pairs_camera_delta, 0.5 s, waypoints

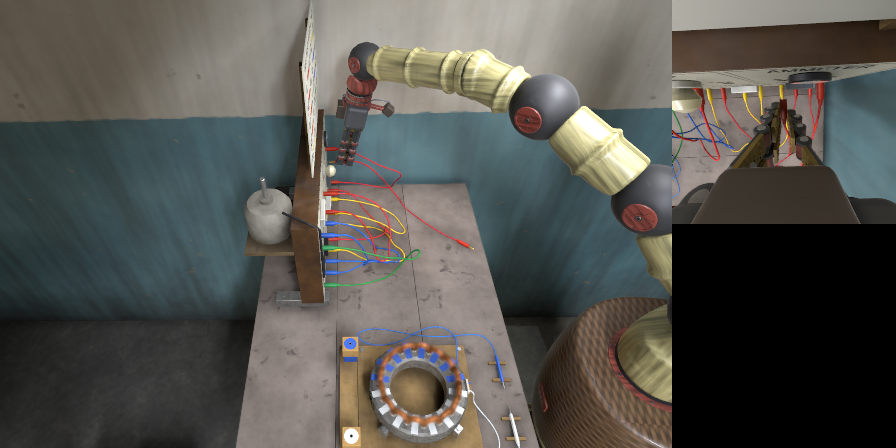R 25 -182 1219, -16 67 73, 2 -73 68, 9. Base. Camera 984, -3 -68 -73

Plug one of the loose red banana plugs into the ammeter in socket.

position x=-13 y=-1 z=+1 grip=-9 | base forward=+0 left=+0 turn_left=+0.0
